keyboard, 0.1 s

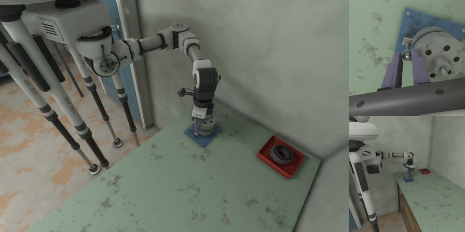R 105 518 433, 1 100 1, 28 -1 96, 16. Base. Camera 624, 1 74 68, 100 -1 0

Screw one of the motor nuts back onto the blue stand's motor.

> q13
